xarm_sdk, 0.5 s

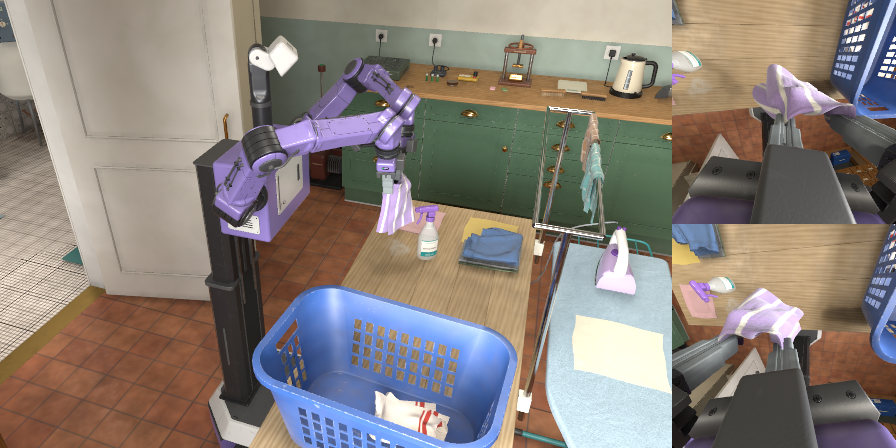R 458 -51 1277, 1 20 -98, 13 -97 -20, 2. L 461 35 1277, -1 -20 -98, -21 -96 20, 3. Base. Camera 785 -1423 2032, -28 80 -53, 94 33 -1
right.set_servo_cartesian([457.5, -51.4, 1277.0, -168.4, -1.9, 7.5])
right.set_gripper_position(20)
left.set_servo_cartesian([461.0, 34.8, 1277.3, 168.6, -2.0, -12.1])
left.set_gripper_position(25)
base.move(0.0, 0.0, 0.0)

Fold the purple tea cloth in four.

right.set_servo_cartesian([457.6, -54.0, 1276.8, -168.5, -1.9, 7.4])
right.set_gripper_position(12)
left.set_servo_cartesian([461.1, 35.0, 1277.2, 168.8, -2.0, -11.9])
left.set_gripper_position(19)
base.move(-3.2, 0.2, -7.2)
